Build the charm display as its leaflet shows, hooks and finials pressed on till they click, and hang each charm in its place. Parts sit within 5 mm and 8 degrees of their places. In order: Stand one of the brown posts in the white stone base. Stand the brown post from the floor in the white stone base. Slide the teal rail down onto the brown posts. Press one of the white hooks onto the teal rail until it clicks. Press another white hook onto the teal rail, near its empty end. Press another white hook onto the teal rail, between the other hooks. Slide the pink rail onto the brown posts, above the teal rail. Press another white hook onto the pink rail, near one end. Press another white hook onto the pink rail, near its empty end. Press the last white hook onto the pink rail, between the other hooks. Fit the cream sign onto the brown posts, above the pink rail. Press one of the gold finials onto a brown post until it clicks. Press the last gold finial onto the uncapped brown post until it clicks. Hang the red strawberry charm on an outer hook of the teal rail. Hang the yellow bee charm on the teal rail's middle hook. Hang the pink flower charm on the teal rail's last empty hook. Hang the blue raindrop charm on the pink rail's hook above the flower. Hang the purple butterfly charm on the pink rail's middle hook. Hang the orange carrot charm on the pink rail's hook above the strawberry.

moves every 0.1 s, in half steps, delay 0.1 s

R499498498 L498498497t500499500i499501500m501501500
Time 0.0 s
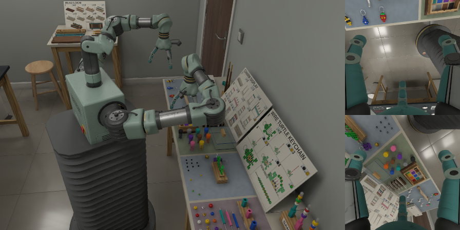C537 R525697525500600500448500586142t500418647i571541647m429541647e542654459 L492686626500600500552500415142t500582647i571459647m429459647e421634627

L485498494500494500500t500491500i492505500m508505500
L465500484500482500500t500488500i490506500m510506500
L442500476500470500500t500489500i490505500m510505500
L423500468500460500500t500492500i490505500m509505500
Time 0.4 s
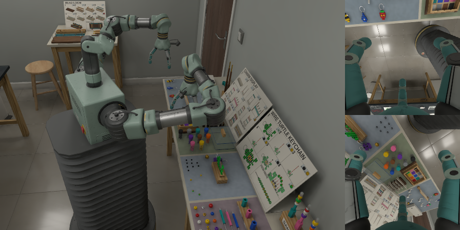C537 R525697525500600500448500586142t500418647i571541647m429541647e542654459 L489686625500600500557500418127t500572647i562464647m438464647e420634628

L414500465500456500500t500494500i490505500m510505500
L411500462500454500500t500495500i491506500m509506500
L411502462500454500500t500495500i491506500m509506500
L412502463500452500500t500493500i490506500m510506500
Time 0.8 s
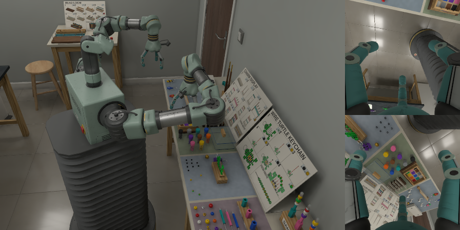C537 R525697525500600500448500586142t500418647i571541647m429541647e542654459 L474686618500600500578500437102t500563647i549472647m450472647e405637632

L412502463498452501500t500492500i490506500m510505500
L412502463498452501500t500491500i490506500m510505500
L411502462498454501500t500492500i490506500m510506500
L411502462500454500500t500492500i489506500m510506500
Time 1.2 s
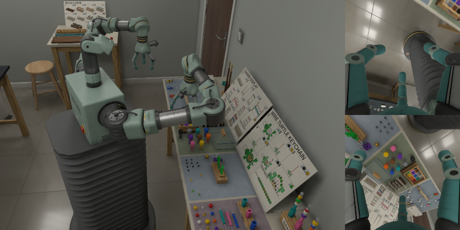C537 R525697525500600500448500586142t500418647i571541647m429541647e542654459 L459687612501600500592500461076t500552647i537479647m463478647e393641634

L418502464500458500500t500491500i489506500m511506500
L429500468500462500500t500488500i490505500m510506500
L450500477500472503500t500488500i495503500m505503500
L472500486t500487500i497502500m504502500
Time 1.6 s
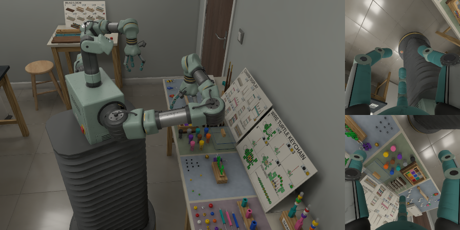C537 R525697525500600500448500586142t500418647i571541647m429541647e542654459 L448688608501600500598499481052t500540647i526485647m473484647e385644634

Lt500496499i495503498m506503498
Lt500489496i484510493m517510493
Lt500496499i496502499m503502499
Lt500489497i491505496m509505496
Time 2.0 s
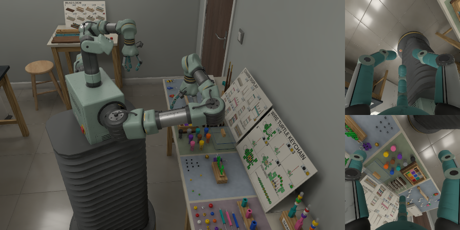C537 R525697525500600500448500586142t500418647i571541647m429541647e542654459 L445688607500600500599500485028t500528645i516491643m484491643e383645634

Lt500501502i509495503m491495503
hold
L499494496
L498494494
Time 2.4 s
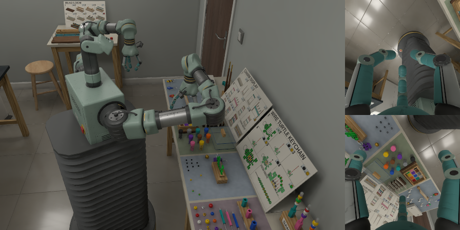C537 R525697525500600500448500586142t500418647i571541647m429541647e542654459 L445688607500600500599500485038t500528646i523487646m477487646e383645634

hold
hold
hold
hold
B502502500
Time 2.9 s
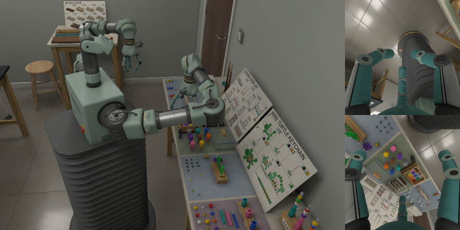C537 R525697525500600500448500586142t500418647i571541647m429541647e542654459 L445688606500600500599500485040t500528647i524486646m476486646e383644634

B505507500
R499498498 B509514501
B514520501
L498500507 B518525502
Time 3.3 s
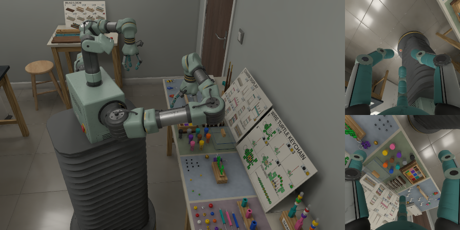C537 R526697530500600500448499585142t500418647i571541647m429541647e543654465 L446687611500600501599501485040t500528647i524486646m476486646e383644639

B522531502
B525536503
B529541502
B532545503
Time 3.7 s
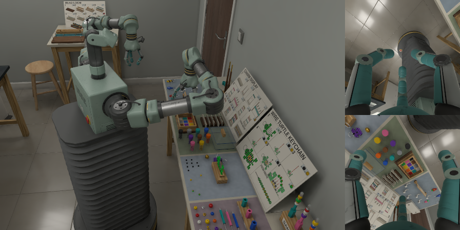C537 R526697548500600500447500585142t500418647i571541647m429541647e544654483 L446688629500600500599500486040t500528647i524486646m476486646e383644656

B535550503
B538554504
B540557503
B542559504
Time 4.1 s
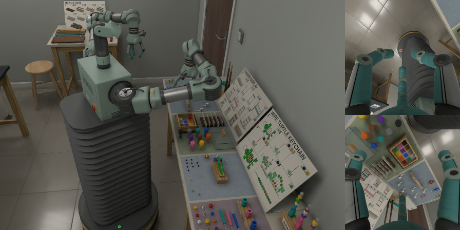C537 R527697571500600500447500585142t500418647i571541647m429541647e545654502 L446688651500600500599500487040t500528647i524486646m476486646e384644675

B543561504
B544563504
B545564504
B546565504
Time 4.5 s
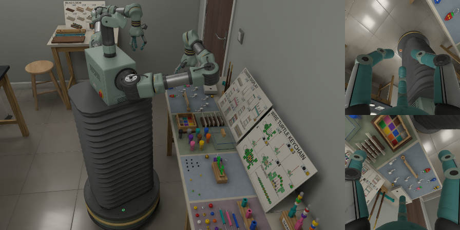C537 R529697603500600500446500584142t500418647i571541647m429541647e547654533 L447688682500600500599500488040t500528647i524486646m476486646e383644704

B545564504
B544564504
B544562504
B543560504
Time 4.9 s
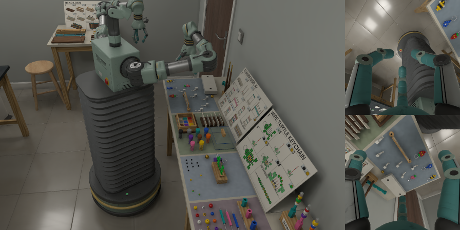C537 R529697636500600500445500583142t500418647i571541647m429541647e549654566 L446688714500600500599500489040t500528647i524486646m476486646e383644735

B540557504
B538555503
B536551503
B533547503
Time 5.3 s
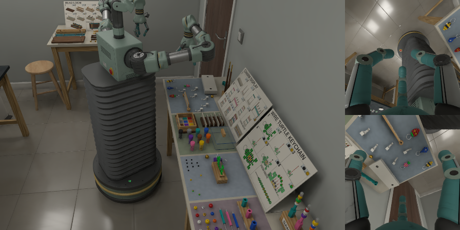C537 R530697668500600500444500583142t500418647i571541647m429541647e550654603 L446688746500600500599500490040t500528647i524486646m476486646e382644770

B530542503
B527538502
B523532502
B519527502
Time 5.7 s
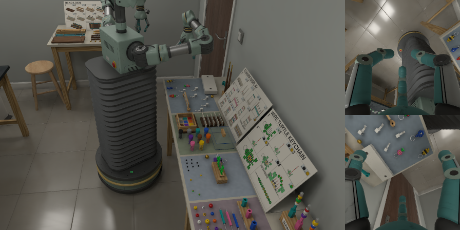C537 R530697688500600500443500582142t500418647i571541647m429541647e551654623 L446688765500600500600500491040t500528647i524486646m476486646e382644789

B515521502
B511515501
B506509500
hold
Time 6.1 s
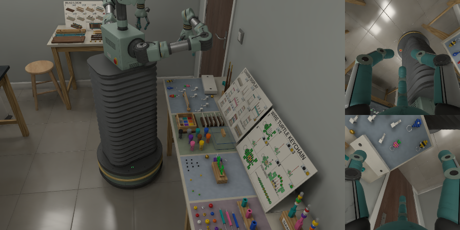C537 R530697697500600500443500582142t500418647i571541647m429541647e551654631 L445688774500600500600500491040t500528647i524486646m476486646e381644797

hold
hold
hold
hold
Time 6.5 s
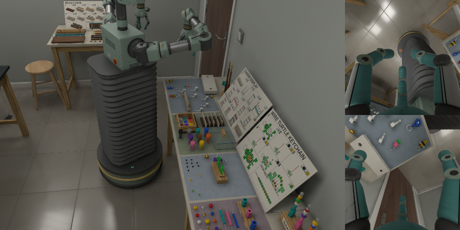C537 R530697696500600500443500582142t500418647i571541647m429541647e551654632 L445687773500600500600500491040t500528647i524486646m476486646e381644797

R518498491t500502500i499499500m501499500
R536496478t500510500i492495500m508495500
R554492465t500512500i490494500m510494500
R557492462t500510500i491495500m509495500
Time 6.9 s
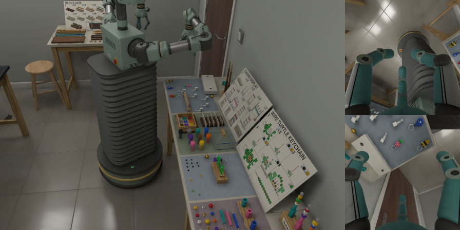C537 R534697695500600500443500582129t500427647i563536647m437536647e551654628 L445688773500600500600500491040t500528647i524486646m476486646e381644797

R560492463t500507499i491495499m509495499
R559492466500498500500t500506500i491495500m509495500
R559490468500494500500t500505500i491495500m509495500
R559490468500492500500t500506500i490494500m510494500
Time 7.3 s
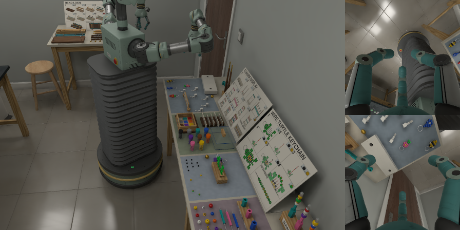C537 R545696689499600500442500582107t500436647i552530647m448530647e551652621 L445688773500600500600500491040t500528647i524486646m476486646e381644797

R558490467500488500500t500507500i490494500m510494500
R558490464500488497500t500508500i490494500m510494500
R558490464500486497500t500508500i490494500m510494500
R558490467500486497500t500508500i490494500m510494500
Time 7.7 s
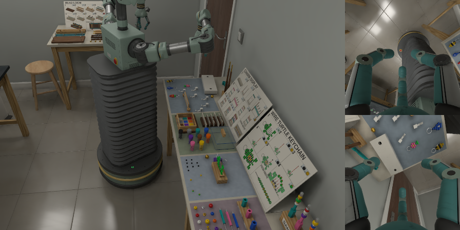C537 R555694684500600500437500577082t500446647i540523647m460523647e550650615 L445688773500600500600500491040t500528647i524486646m476486646e381644797

R558490467500486500500t500508500i489494500m511494500
R559488468500486500500t500510500i489494500m511494500
R558488467500486500500t500512500i489494500m511494500
R558488467500486500500t500512500i490494500m510494500
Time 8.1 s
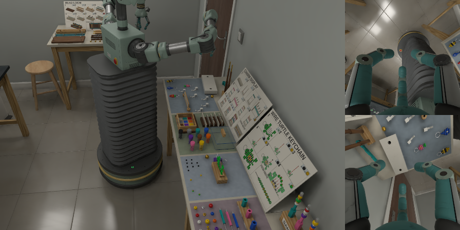C537 R565693679499600500431500572054t500458647i527516647m473516647e549649611 L445688773500600500600500491040t500528647i524486646m476486646e381644797

R558488467500486497500t500512500i495497500m505497500
R558488467500488497500t500513500i496498500m504498500
R558488467500488497500t500503499i495498498m505498498
R558488467500488500500t500510496i485491493m515491493
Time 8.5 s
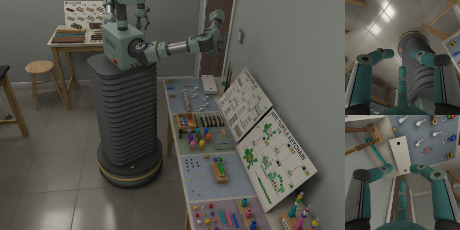C537 R574692674500600500426500567036t500472647i521512647m479512647e549647610 L445688773500600500600500491040t500528647i524486646m476486646e381644797

R558490467500486500500t500502499i498499499m502499499
R558490467500486500500t500510497i491495496m509495496
R558492467499486498500t500498502i508504503m492504503
R558490467499486498500t500500501i501501501m499501501
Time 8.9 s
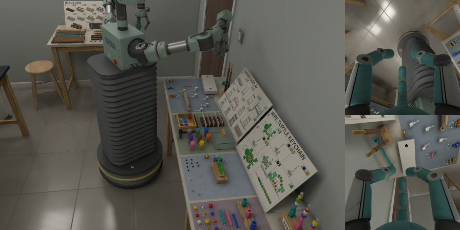C537 R585690668499600500420499560018t500478644i513508643m487508643e548645610 L445688773500600500600500491040t500528647i524486646m476486646e381644797

R556494468499486498500t500498502i508504503m492504503
R556496468500486500500t500500501
R553500468502488499500
R550502470500488497500i502501501m498501501
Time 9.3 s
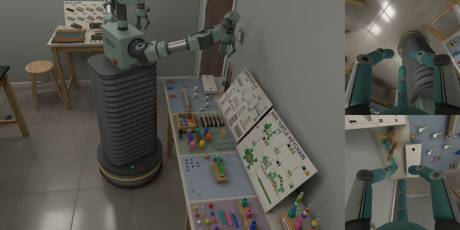C537 R595690663499600500415499553030t500476646i520511646m480511646e548644613 L445688773500600500600500491040t500528647i524486646m476486646e381644797

R539506476500490497500
R530510483499492498500
R519514488500494500500
R510514493500496500500
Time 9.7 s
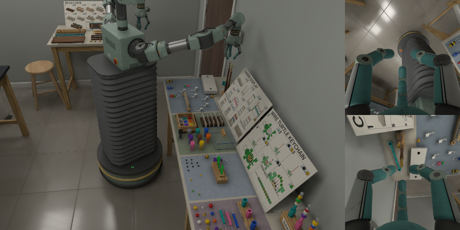C537 R601691660500600500413500549032t500476646i521512647m479512647e549645614 L445688773500600500600500491040t500528647i524486646m476486646e381644797

R504510495
hold
hold
hold
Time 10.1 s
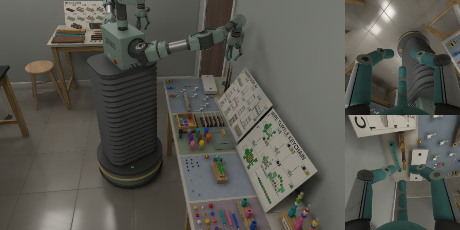C537 R603693660500600500412500548032t500476646i521512647m479512647e549646615 L445688773500600500600500491040t500528647i524486646m476486646e381644797

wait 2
R496496498
hold
R495494496
hold
R496496498
hold
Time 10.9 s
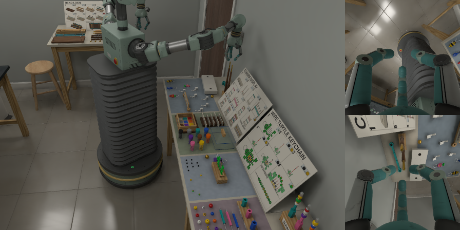C537 R602693660500600500412500548032t500476646i521512647m479512647e549646614 L445688773500600500600500491040t500528647i524486646m476486646e381644797

hold
R494510502500498500500
R491524504
R491542504
R494554502
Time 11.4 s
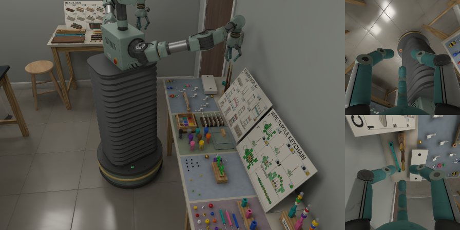C537 R601696660500600500412500547032t500476646i521512647m479512647e549648613 L445688773500600500600500491040t500528647i524486646m476486646e381644797

R497562500
R498566497
R496566498
R496562498
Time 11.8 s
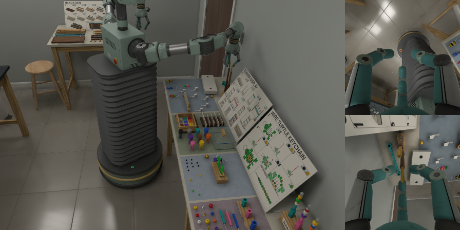C537 R601706660500600500412500547032t500476646i521512647m479512647e550653612 L445688773500600500600500491040t500528647i524486646m476486646e381644797

R497550500
R499536498
R497518500
hold
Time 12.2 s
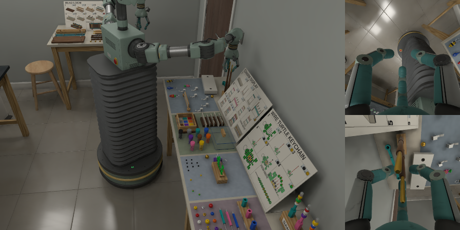C537 R601714660500600500412500547032t500476646i521512647m479512647e551658610 L445688773500600500600500491040t500528647i524486646m476486646e381644797

hold
hold
Rt500504500i496498500m504498500
R499498498t500505500i495498500m505498500
Rt500505500i495498500m505498500
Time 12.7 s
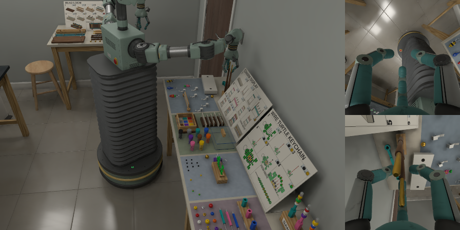C537 R601715660500600500412500547028t500478646i519511647m481511647e551659610 L445688773500600500600500491040t500528647i524486646m476486646e381644797

Rt500505500i495497500m505497500
Rt500505500i495497500m505497500
Rt500505500i495497500m505497500
Rt500505500i495497500m505497500
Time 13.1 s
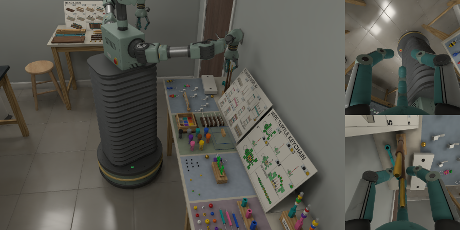C537 R601715660500600500412500547015t500485646i513508647m487508647e551659610 L445688773500600500600500491040t500528647i524486646m476486646e381644797

Rt500505500i495497500m505497500
Rt500501500i498499499m501499499
Rt500504498i494496496m506496496
Rt500508495i489493492m511493492
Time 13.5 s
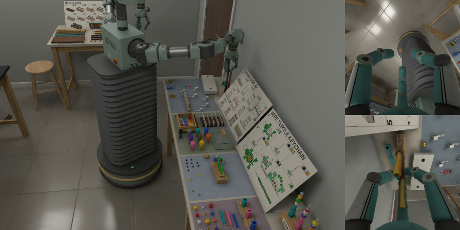C537 R601715660500600500412500547009t500487647i511506647m489506647e551659610 L445688773500600500600500491040t500528647i524486646m476486646e381644797

Rt500511494i486492491m515492491
hold
Rm514493492
hold
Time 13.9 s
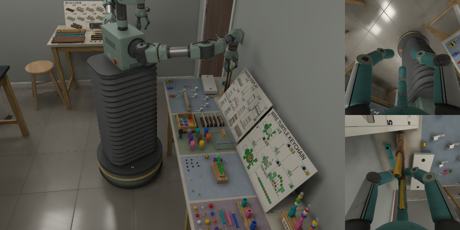C537 R601715660500600500412500547007t500489646i510506646m490506646e551659610 L445688773500600500600500491040t500528647i524486646m476486646e381644797

hold
R497472500
R497450500
R496428501
R492428503
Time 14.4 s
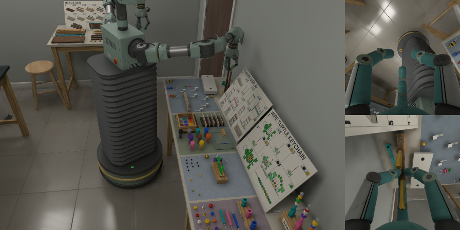C537 R601709661500600500412500547007t500489646i510506646m490506646e551655611 L445688773500600500600500491040t500528647i524486646m476486646e381644797

R485432516499498498500
R476440535499496498500
R464442562500494500500
R454440585500492500500
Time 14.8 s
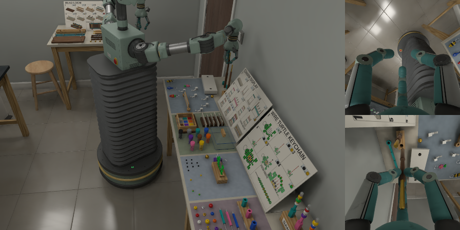C537 R599700664501600500411501546007t500489646i510506646m490506646e550651613 L445688773500600500600500491040t500528647i524486646m476486646e381644797

R445444604500492500500
R441454614500492500500
R440472620500492500500
R442488623500492500500
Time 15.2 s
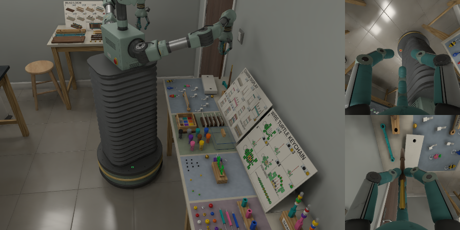C537 R590691681500600500409500542007t500489646i510506646m490506646e549645623 L445688773500600500600500491040t500528647i524486646m476486646e381644797

R444508625500490500500
R447522622501492502500
R451536612501492502500
R458546597501492502500
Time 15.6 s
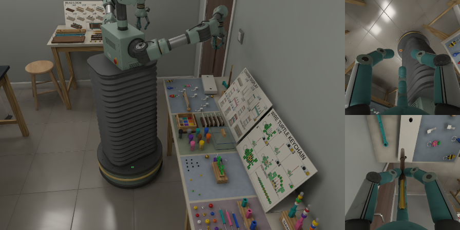C537 R580694705500600499407500537007t500489646i510506646m490506646e547645643 L445688773500600500600500491040t500528647i524486646m476486646e381644797

R470552567502494499500
R480550540502496499500
R491536514502498499500
hold
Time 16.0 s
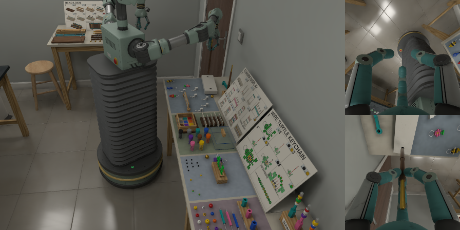C537 R576702714500600500406500534007t500489646i510506646m490506646e546650650 L445688773500600500600500491040t500528647i524486646m476486646e381644797

hold
hold
hold
hold
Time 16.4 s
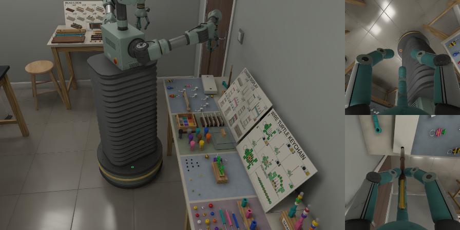C537 R576703714500600500406500534007t500489646i510506646m490506646e546651650 L445688773500600500600500491040t500528647i524486646m476486646e381644797

hold
R500498493
hold
hold
R499496496
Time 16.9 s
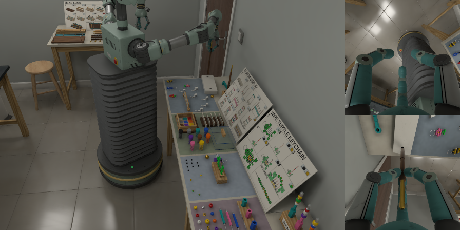C537 R576703714500600500406500534007t500489646i510506646m490506646e546651650 L445688773500600500600500491040t500528647i524486646m476486646e381644797

hold
hold
hold
R498504494
R498508491503500500500
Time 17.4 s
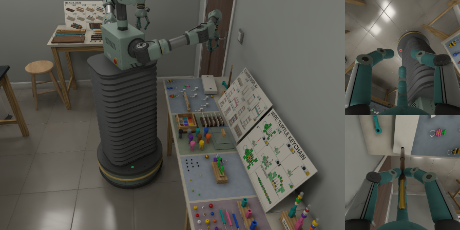C537 R576703714500600500406500534007t500489646i510506646m490506646e546651650 L445688773500600500600500491040t500528647i524486646m476486646e381644797

R500514490
R500514493
R499514496
R499514498
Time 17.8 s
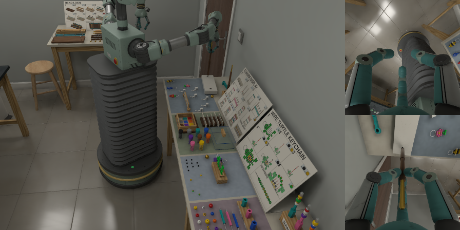C537 R576705713500600501406500534007t500489646i510506646m490506646e547653648 L445688773500600500600500491040t500528647i524486646m476486646e381644797

R498514497
R498512497t500510494i487493493m513493493
R499508496
hold
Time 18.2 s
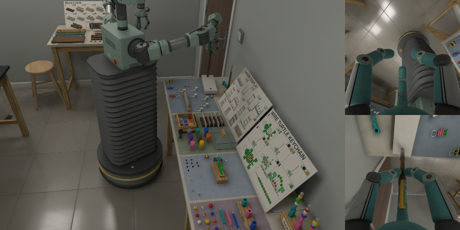C537 R576708713500600501406499534006t500489646i510506646m490506646e548654648 L445688773500600500600500491040t500528647i524486646m476486646e381644797

hold
hold
R498512497
R498522497
R499530496
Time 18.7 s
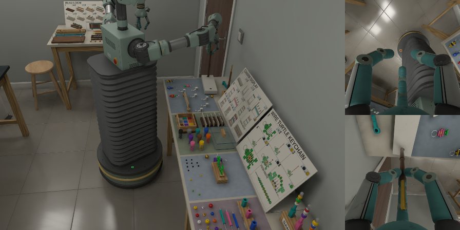C537 R576708713500600501406500534006t500489645i510506646m490506646e548655648 L445688773500600500600500491040t500528647i524486646m476486646e381644797

R499534496
R500530497
R500524497
R499516496t500507497i485495492m515495492
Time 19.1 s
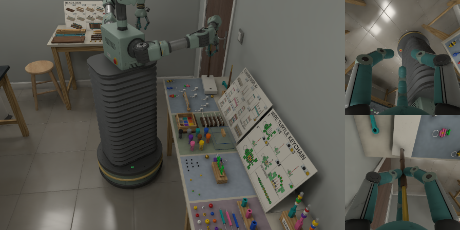C537 R576713713500600501406499534005t500492644i511504646m489505647e548658648 L445688773500600500600500491040t500528647i524486646m476486646e381644797

Rt500503499i483497491m517496491
Rt500503499i489495493m511494493
Ri489494493
Rt500497505i498499502m502499502
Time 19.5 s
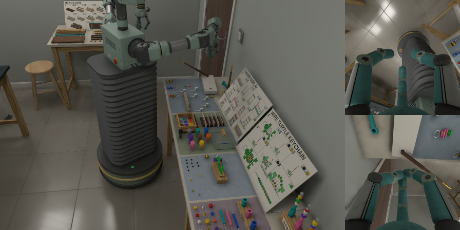C537 R576715713500600501406499534000t500495642i507504645m493504645e549658647 L445688773500600500600500491040t500528647i524486646m476486646e381644797

Rt500497504
Rt500495503i501501501m499501501
Rt500486501i510506499m490506499
Rt500484501i513508499m487508499
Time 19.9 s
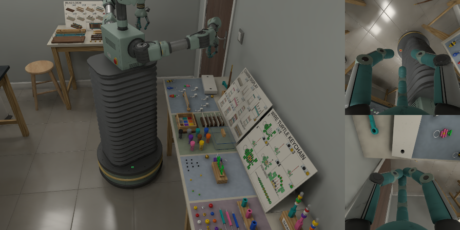C537 R576715713500600501406500534001t500492646i508504648m492504648e549658647 L445688773500600500600500491040t500528647i524486646m476486646e381644797

Rt500488500
Ri506504500
hold
hold
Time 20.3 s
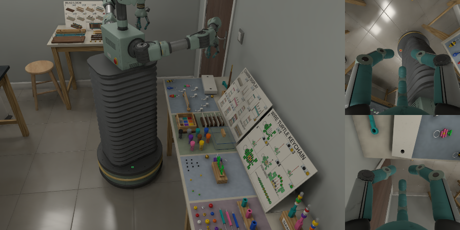C537 R576715713500600501406500534031t500476647i520512647m480512647e549658647 L445688773500600500600500491040t500528647i524486646m476486646e381644797

hold
hold
R500472497
R500444497
